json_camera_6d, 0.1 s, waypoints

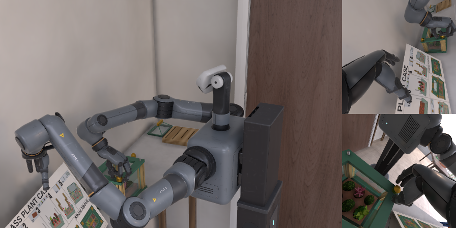R -202 242 1599, 2 92 39, 94 12 -33, 37, tips 17 20 124, 26 73 125, 6 73 125, -13 40 67. L -404 198 1303, 2 92 40, 37 36 -85, 96, tips 17 13 122, 29 -106 123, 6 -107 125, -18 -107 121. Camera 1015, -3 -92 -39
{"right": {"position": [-0.202, 0.242, 1.599], "rotation": [0.347, -0.373, 0.861, 0.938, 0.120, -0.326], "gripper": 0.037, "thumb": [0.017, 0.020, 0.124], "index": [0.026, 0.073, 0.125], "middle": [0.006, 0.073, 0.125], "ring": [-0.013, 0.040, 0.067]}, "left": {"position": [-0.404, 0.198, 1.303], "rotation": [0.929, -0.167, 0.330, 0.369, 0.365, -0.855], "gripper": 0.096, "thumb": [0.017, 0.013, 0.122], "index": [0.029, -0.106, 0.123], "middle": [0.006, -0.107, 0.125], "ring": [-0.018, -0.107, 0.121]}}

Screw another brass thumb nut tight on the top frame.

{"right": {"position": [-0.190, 0.241, 1.594], "rotation": [0.362, -0.370, 0.856, 0.932, 0.129, -0.338], "gripper": 0.036, "thumb": [0.016, 0.020, 0.124], "index": [0.026, 0.074, 0.124], "middle": [0.006, 0.074, 0.124], "ring": [-0.013, 0.040, 0.067]}, "left": {"position": [-0.404, 0.198, 1.304], "rotation": [0.927, -0.173, 0.334, 0.375, 0.362, -0.854], "gripper": 0.096, "thumb": [0.017, 0.013, 0.122], "index": [0.029, -0.106, 0.123], "middle": [0.006, -0.107, 0.125], "ring": [-0.018, -0.107, 0.121]}}
